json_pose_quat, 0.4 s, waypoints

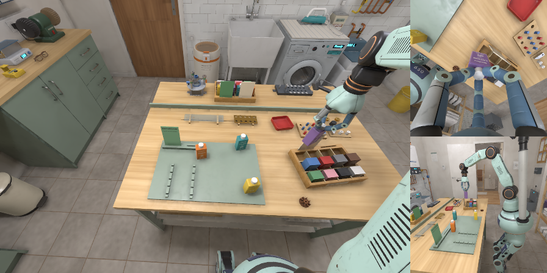R 454 -184 262, 0 0 -100, 26 -97 0, 16, tips 0 -16 146, 15 8 146, -13 8 146. Base. Camera 47 214 683, 62 3 -78, 5 -100 0
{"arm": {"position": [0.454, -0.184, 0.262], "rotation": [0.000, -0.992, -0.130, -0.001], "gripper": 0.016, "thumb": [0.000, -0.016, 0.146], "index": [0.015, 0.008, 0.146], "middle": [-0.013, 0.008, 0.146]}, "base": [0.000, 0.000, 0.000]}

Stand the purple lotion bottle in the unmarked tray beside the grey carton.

{"arm": {"position": [0.482, -0.320, 0.180], "rotation": [-0.005, -1.000, 0.017, 0.001], "gripper": 0.001, "thumb": [0.000, -0.008, 0.142], "index": [0.002, 0.001, 0.139], "middle": [-0.001, 0.001, 0.139]}}
